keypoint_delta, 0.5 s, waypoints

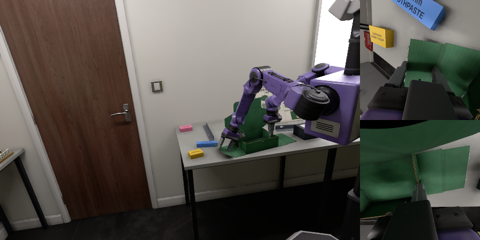R 541 621 1280, -1 100 1, 96 1 28, 0. L 214 661 1191, -47 88 -13, 84 48 26, 66. Base. Camera 695, -3 35 94, 100 10 0

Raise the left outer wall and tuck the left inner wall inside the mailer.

R501515502502500500502500500 L486496499514499500516513503 B500500500
